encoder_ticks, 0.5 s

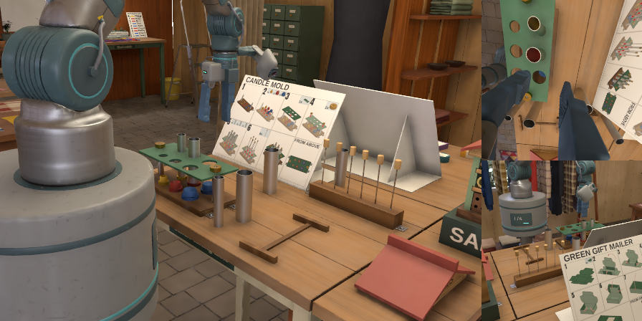R joints -45 37 101 0 43 120, 425 393 212, 0 -1 -100, 97 25 0, 53. Torso joints 283. Base. Camera 60 -791 522, 31 89 -33, 95 -32 3
1537,2464,3196,2047,2534,3417,53,283,0,0,2048

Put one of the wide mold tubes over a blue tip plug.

1648,2560,3048,2049,2584,3304,53,283,0,0,2048
